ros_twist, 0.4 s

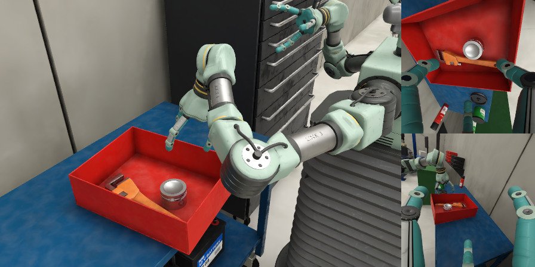R 404 -72 420, 38 92 -7, 88 -38 -27, 142, tips 0 -82 147, 71 41 147, -71 41 147. L 439 425 241, 31 16 -94, -84 -42 -35, 108, tips 0 62 147, 54 -31 147, -54 -31 147. Camera -64 1029 767, 50 -67 -54, -81 -59 -2

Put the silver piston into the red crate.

right_twist: {linear: {x: 0.000, y: 0.000, z: 0.000}, angular: {x: 0.00, y: 0.00, z: 0.00}}
right_gripper: {position: 0.142}
right_thumb: {thumb_x: 0.000, thumb_y: 0.000, thumb_z: 0.000}
right_index: {index_x: 0.000, index_y: 0.000, index_z: 0.000}
right_middle: {middle_x: 0.000, middle_y: 0.000, middle_z: 0.000}
left_twist: {linear: {x: -0.048, y: -0.025, z: 0.039}, angular: {x: 0.00, y: 0.00, z: 0.00}}
left_gripper: {position: 0.108}
left_thumb: {thumb_x: 0.000, thumb_y: 0.000, thumb_z: 0.000}
left_index: {index_x: 0.000, index_y: 0.000, index_z: 0.000}
left_middle: {middle_x: 0.000, middle_y: 0.000, middle_z: 0.000}
